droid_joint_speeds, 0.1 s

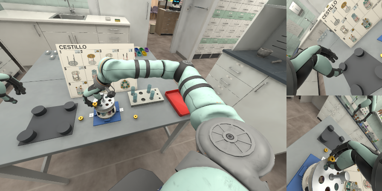R joints 78 59 -62 111 100 -67 27, 493 -81 115, 0 -1 -100, 50 86 -1, 15, tips 14 26 104, 20 54 105, 5 54 105. L joints 119 62 -103 98 103 -55 61, 587 134 202, 0 0 -100, -94 34 0, 29, tips 12 -19 104, 20 -61 105, 5 -61 105. Torso joints 222. Base. Camera 141 -52 496, 52 -47 -71, -60 -79 9

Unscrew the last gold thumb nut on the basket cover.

[-0.04, -0.03, 0.04, -0.08, 0.20, -0.03, -0.36, 1.00, 0.000, 0.000, 0.000, 0.000, 0.000, 0.000, 0.000, 0.000, 0.000, 0.00, 0.01, 0.00, 0.01, 0.00, 0.00, 0.01, 0.63, 0.000, 0.000, 0.000, 0.000, 0.000, 0.000, 0.000, 0.000, 0.000, 0.000, 0.000, 0.000, 0.00]
